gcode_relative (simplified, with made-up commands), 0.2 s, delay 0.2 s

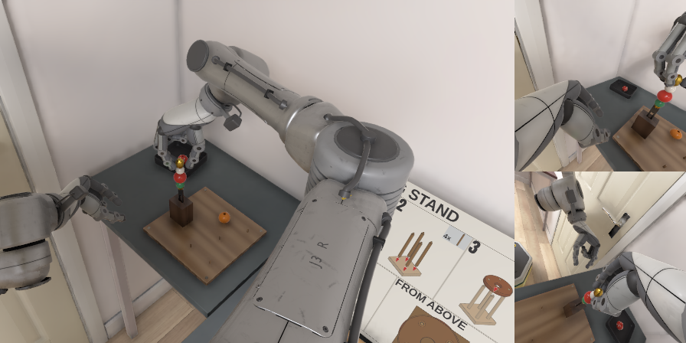R 679 51 186, 1 0 -100, -30 95 0, 17, tips 16 34 134, 25 66 136, 7 68 135, -11 44 71. L 585 150 89, 47 -47 -74, -71 -70 0, 15, tips 15 -29 134, 16 -73 136, 7 -47 80, -11 -43 71. Base. Camera 128 -263 737, 72 20 -67, 35 -93 10

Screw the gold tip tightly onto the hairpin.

T1 G91 G1 X-0.8 Y-0.3 Z0.1 A0.1 B0.1 C1.4 S0.0
T1 M100 (thumb) -0.1 4.8 -1.8
T1 M100 (index) -0.4 -1.9 -1.3
T1 M100 (middle) 0.0 -1.0 -0.5
T1 M100 (ring) 0.0 0.0 -2.1
T2 G91 G1 X-0.2 Y-0.5 Z0.2 A0.0 B0.0 C0.0 S15.3
